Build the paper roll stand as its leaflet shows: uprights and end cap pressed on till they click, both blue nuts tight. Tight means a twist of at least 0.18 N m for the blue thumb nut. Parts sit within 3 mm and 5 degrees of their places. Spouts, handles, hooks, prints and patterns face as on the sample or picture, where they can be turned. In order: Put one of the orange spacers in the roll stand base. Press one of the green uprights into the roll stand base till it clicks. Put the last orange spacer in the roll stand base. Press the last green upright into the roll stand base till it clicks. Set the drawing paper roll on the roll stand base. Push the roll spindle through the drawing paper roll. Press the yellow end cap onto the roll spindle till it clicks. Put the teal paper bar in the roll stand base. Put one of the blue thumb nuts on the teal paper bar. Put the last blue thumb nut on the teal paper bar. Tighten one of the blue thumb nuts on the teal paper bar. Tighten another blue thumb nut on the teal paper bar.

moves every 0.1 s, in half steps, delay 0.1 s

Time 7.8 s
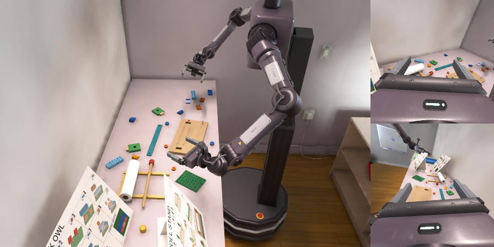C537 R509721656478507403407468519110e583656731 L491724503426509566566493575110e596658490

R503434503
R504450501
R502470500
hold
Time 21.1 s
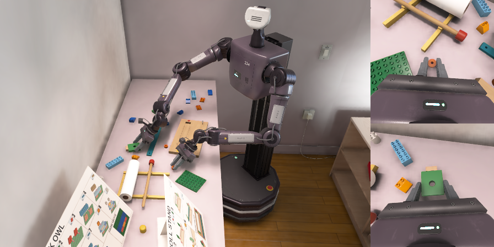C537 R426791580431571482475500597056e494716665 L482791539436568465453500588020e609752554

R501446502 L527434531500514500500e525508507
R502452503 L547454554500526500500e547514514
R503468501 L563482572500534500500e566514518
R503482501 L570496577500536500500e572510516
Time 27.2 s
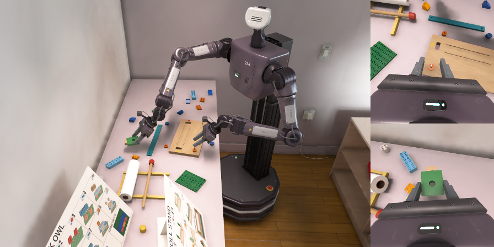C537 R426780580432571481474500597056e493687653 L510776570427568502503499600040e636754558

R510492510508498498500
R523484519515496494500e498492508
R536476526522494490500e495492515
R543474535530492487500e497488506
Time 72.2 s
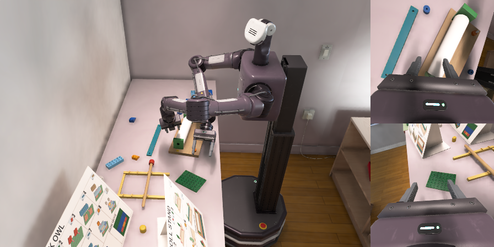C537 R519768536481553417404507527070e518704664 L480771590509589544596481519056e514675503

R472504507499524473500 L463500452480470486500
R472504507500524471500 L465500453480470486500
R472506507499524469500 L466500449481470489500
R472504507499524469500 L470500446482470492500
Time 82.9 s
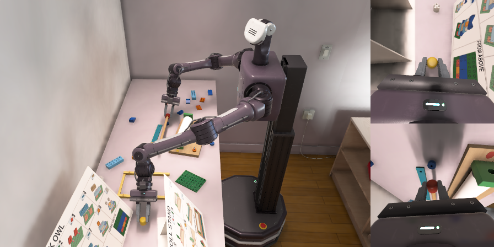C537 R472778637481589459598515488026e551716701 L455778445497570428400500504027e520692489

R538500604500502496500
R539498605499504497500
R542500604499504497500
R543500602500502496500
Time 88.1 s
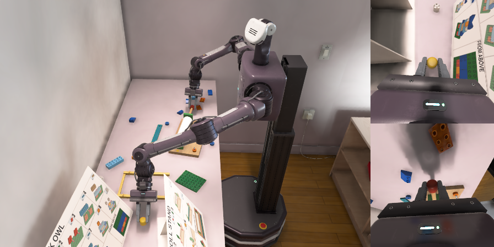C537 R509784662490591459597500477026e581697717 L455778445497570428400500504027e520692490

R487500434
R491500449
R494498460
R495498464
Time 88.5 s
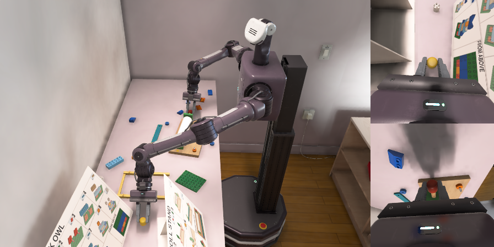C537 R506784651491591460597500477026e576702715 L455779445497570428400500504027e520692490

R493500468
R494498471
R496498471 L503498499
R497498474
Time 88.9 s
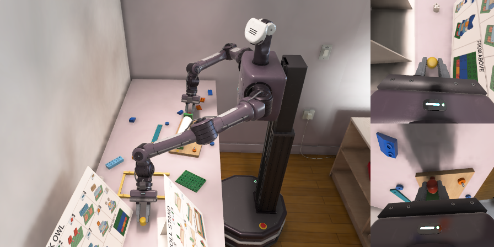C537 R504784644490590458597500478026e572706714 L455779445497570428400500504027e520692490

R500498487
hold
hold
hold
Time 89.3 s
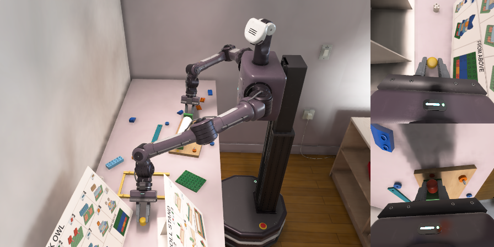C537 R504784642490590458597500478026e570708713 L454779445497570428400500504027e520692490

hold
L493500519508502502500
L483500541515504500500
L472502564524506500500
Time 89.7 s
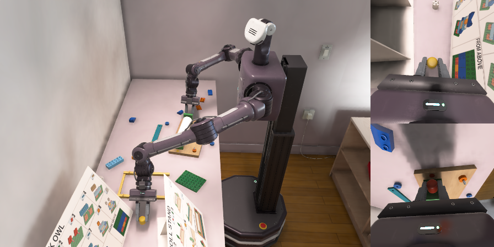C537 R504784642490590458597500478026e570708713 L453779447496572431400500505027e520692490

L468504582531508499500
L472502593535510501500
L479502596537510502500
L488502596537508502500
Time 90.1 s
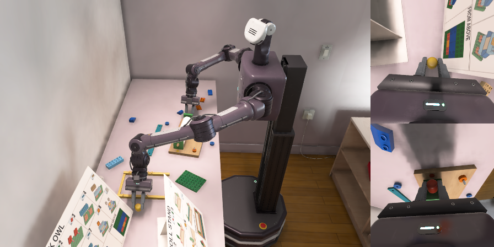C537 R504784642490590458597500478026e570708713 L446780466493586450401498511027e519691491

L498502598537508502500e503492493
L508502601537510502500e507490486
L516500602537512502500
L522500603536510504500
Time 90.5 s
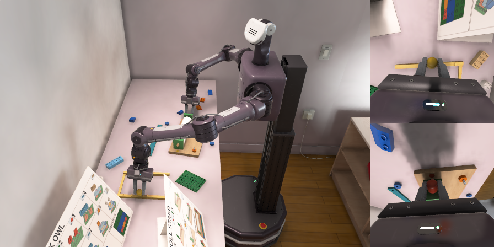C537 R504784642490590458597500478026e570708713 L446780491488597480402492518027e522688487

L530502602536510504500
L530500602537510502500
L531500603537510502500
L532500601536510504500
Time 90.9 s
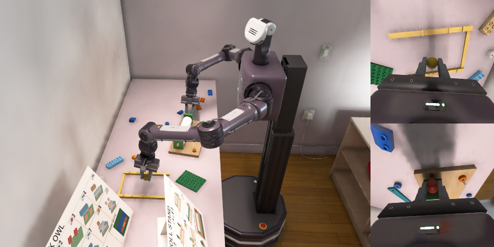C537 R504784642490590458597500478026e570708713 L452781514486599507404485522027e527690480

L536500598538510504500
L539500596538510504500e524518478
L545502592538510504500e523518480
L554504587536512504500e528518478
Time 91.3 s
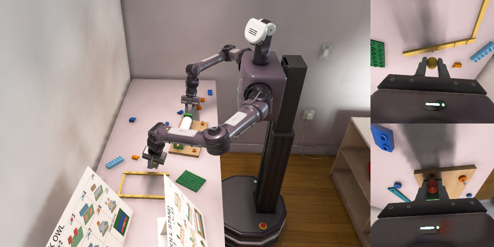C537 R504784642490590458597500477026e570708713 L461781535485592535406475524027e533694475

L559504583537510506500
L566508577537510506500
R501498498 L570508572537510506500
L570508568535508505500
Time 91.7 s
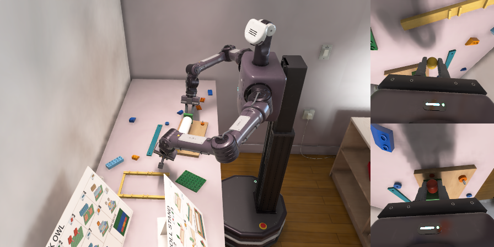C537 R504784642490590458597500478026e570709713 L474782552485579560409465523027e541699469

L567508560531508505500
L552506544524506505500
L533504529516504503500
L517502515508502502500
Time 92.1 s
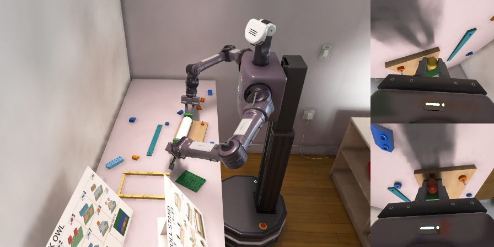C537 R504784642490590458597500478026e570709713 L485784562485567573411459520027e546702467

L510500507
L504500500502500501500
hold
hold
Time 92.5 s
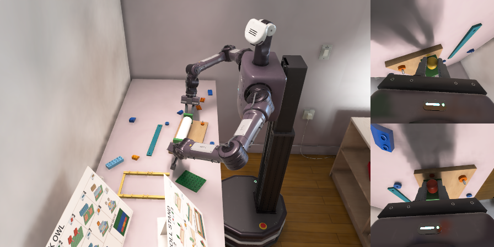C537 R504784642490590458597500478026e570709713 L486784564485565575412457520027e547703466

hold
hold
hold
L502498501
L500498500
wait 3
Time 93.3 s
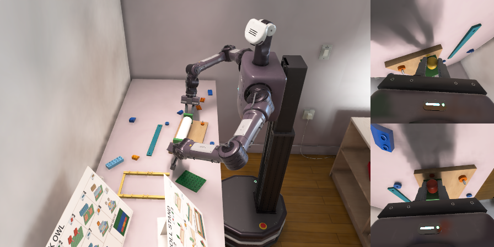C537 R504784642490590458597500478026e570709713 L486784564485565575412457520027e547703466

L503498508
L503498517
L502498519
L504498515
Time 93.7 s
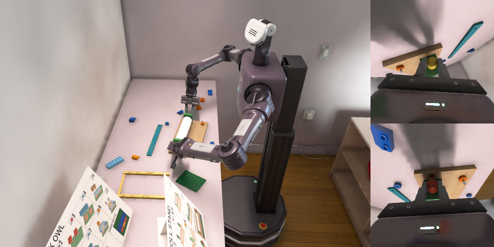C537 R504784642490590458597500478026e570709713 L486784566485565575412457520027e546704467

L505498513
L507498514
R501498494 L507500519
R500498487 L507500523
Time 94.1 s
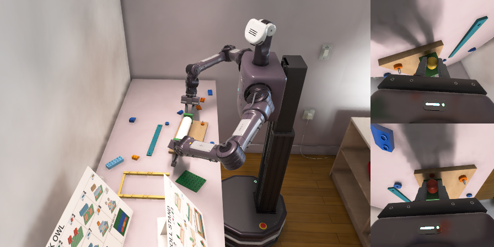C537 R504784642490590458597500477026e570709713 L487784569485565575412457520027e545705468

R498498481 L507498523
R497498474e482508492 L509498528
R496498471 L508498530503502499500
hold
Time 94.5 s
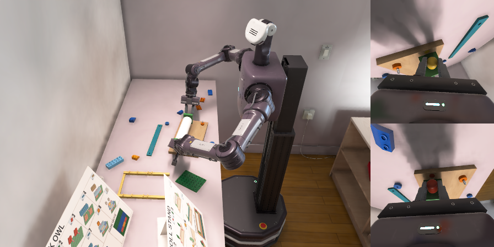C537 R504784641491591460597500477026e569708712 L487784570484566573412458519027e544705469

hold
hold
R500498482 L507498514
R502498492 L504498500
R503498495 L503498495
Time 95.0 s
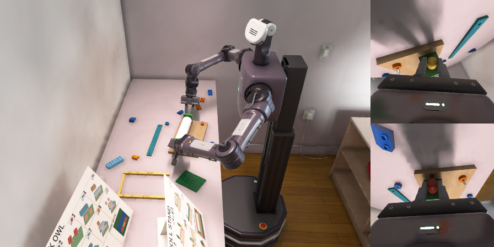C537 R504784641491591460597500477026e569709712 L487784570485566574412458520027e544705469

R504498497 L502498490
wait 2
L499500493
hold
L501498494
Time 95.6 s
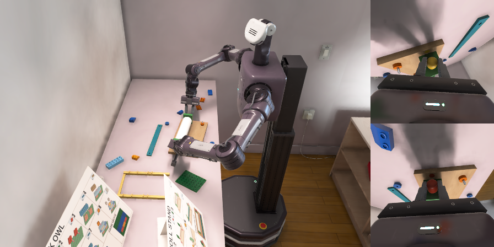C537 R504784641490591459597500477026e569708712 L487784570486565575412458520027e545705468

R504498502 L503498499
R505498504498500499524 L502498505500500500521
L502498505
L503498504
hold
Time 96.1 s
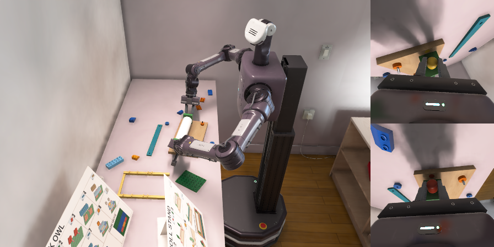C537 R504784641491591459597500477036e570708713 L487784570486565575412458520028e544705469

hold
hold
R502496501 L502496496
R502478505 L505484480
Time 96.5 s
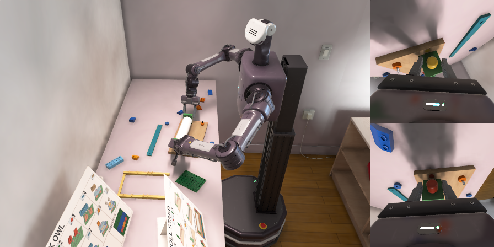C537 R504784642491590458597500477050e570708713 L487784571486565575412458520048e544705469

R501458507499500502505 L510466465499502502500
R488438497 L523452464493506506500
R470428484 L537448478487512509503
R448442460498498499500e432512475 L540460499481518513500e503470493
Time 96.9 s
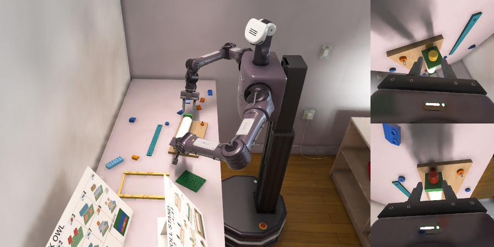C537 R502774642490590458597500477050e570705713 L491776564486567573413456524048e549701465

R430464441496496500500e410508462 L541476517476520513500
R420480430496496500500e400498453 L542484524475522515500
R421490428497496501500e406484452 L544488525476524513500
R423494429497496501500e411482445 L545492526477526511500
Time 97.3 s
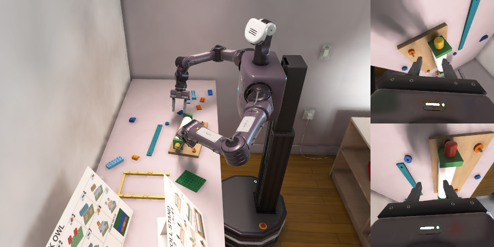C537 R486767629491589455598499480055e553706706 L499771568489578562424453545051e549696464

R422496430496498503500 L547496526477528511500
R422504431496498503500 L547498526475528511500
R424516431496498503500 L547500526476526509500
R430536437497498501500 L547502526478526510500
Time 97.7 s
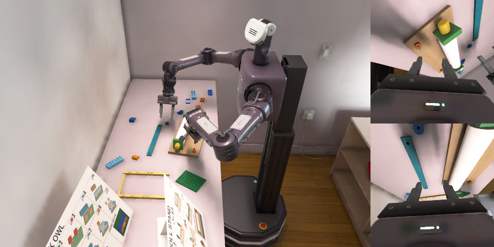C537 R466768611492588453598500482055e531705688 L510770574494588547441459570051e537695472

R439554443497496501500 L548502525478528510500
R448564451496498503500 L548502525476528509500
R461570462496498503500 L547502526477526507500
R481572475 L547504526477528507500
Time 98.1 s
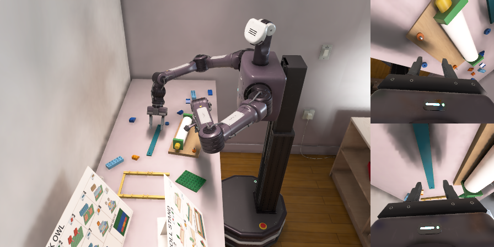C537 R455780601493587451599500485055e524708676 L519771579496594534458468585051e527694481

R495566487 L545508526477528507500e441484587
R501552494 L544514525478528505500e447470599
R503534499 L542520524479530503500e453458600
R504518502 L539526520478530501500e463464604
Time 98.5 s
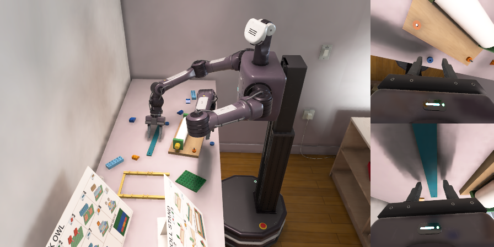C537 R453793598493587450599500485055e522713667 L529774584498598518479482596051e514691500

L538530518478528501500e473472605
L534538516480526500500e483478598
L529548514485522500500e492500584
L518556508491514500500e497526549
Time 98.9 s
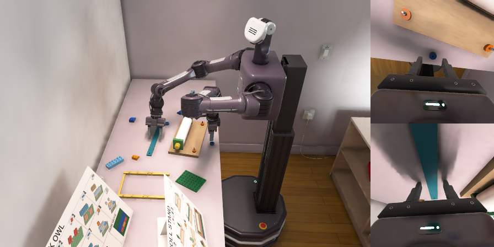C537 R453794598492586450599500485055e522713666 L536782588500600503499497600051e508684523

L508558502
L503550499
L501536498500500500500
L501516498
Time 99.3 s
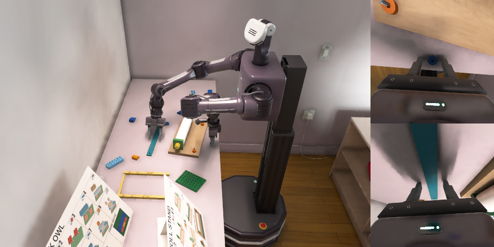C537 R453794598492587450599500485055e522714667 L537793589500600500503500600051e508690531

hold
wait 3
R503498499500500500460 L503500499
R503498499500500500460
R503498499500500500460
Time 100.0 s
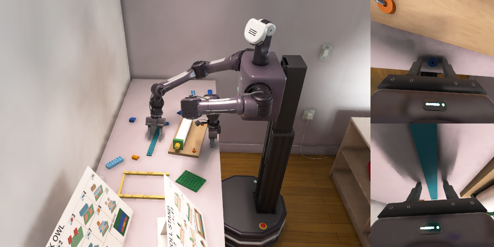C537 R453794598492586450599500485055e522714667 L537795589500600500504500600051e508692531

hold
R503498499500500500460
R503498499500500500465
hold
